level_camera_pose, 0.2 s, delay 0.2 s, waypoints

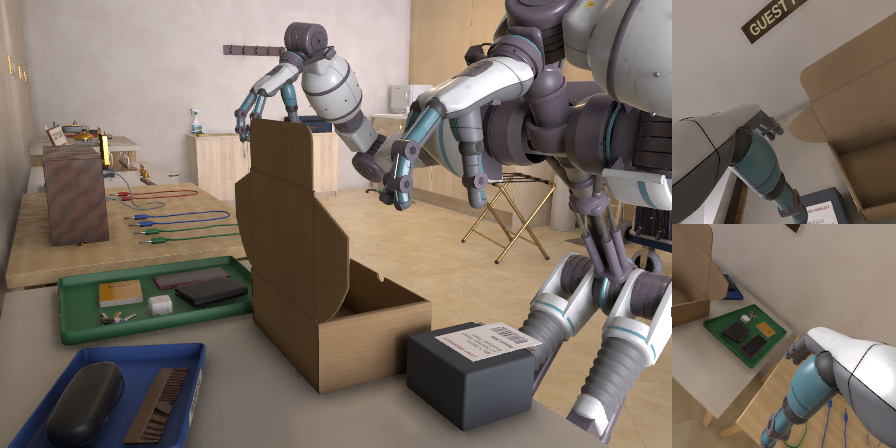R -151 96 1367, 0 100 0, -78 0 -63, 119, tips 21 -14 152, 30 130 154, 6 130 155. L 122 117 658, -12 99 -8, 80 14 59, 119, tips 22 14 152, 30 -130 154, 6 -130 154. Base. Camera 387, 0 23 97, 100 0 0
R462524592500600500422500437119t500500500i500500500m500500500 L531529415488599492580514559119t500500500i500500500m500500500 B500500500

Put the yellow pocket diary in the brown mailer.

R449533576500600500439500421119 L530529414488599492580514559119
